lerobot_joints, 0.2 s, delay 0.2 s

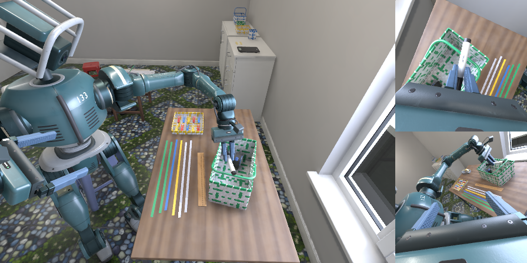R joints 65 31 -25 102 -56 89 -7, 383 -68 440, -27 89 -36, 92 13 -38, 110. L joints 85 75 -81 97 -88 70 -13, 510 389 202, 36 -19 -91, -56 -82 -5, 16. Torso joints 343. Camera 821 -81 770, -56 54 -63, 69 72 1
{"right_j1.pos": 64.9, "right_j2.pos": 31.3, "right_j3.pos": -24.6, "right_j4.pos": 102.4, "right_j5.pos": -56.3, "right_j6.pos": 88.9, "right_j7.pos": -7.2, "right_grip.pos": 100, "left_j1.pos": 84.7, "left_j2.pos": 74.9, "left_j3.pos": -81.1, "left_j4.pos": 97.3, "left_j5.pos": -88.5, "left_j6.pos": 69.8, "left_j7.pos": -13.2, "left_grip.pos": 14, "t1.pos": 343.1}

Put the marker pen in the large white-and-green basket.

{"right_j1.pos": 64.9, "right_j2.pos": 31.3, "right_j3.pos": -24.6, "right_j4.pos": 102.4, "right_j5.pos": -56.3, "right_j6.pos": 88.9, "right_j7.pos": -7.2, "right_grip.pos": 100, "left_j1.pos": 81.4, "left_j2.pos": 78.2, "left_j3.pos": -79.7, "left_j4.pos": 85.9, "left_j5.pos": -78.3, "left_j6.pos": 72.3, "left_j7.pos": -45.6, "left_grip.pos": 1, "t1.pos": 343.1}
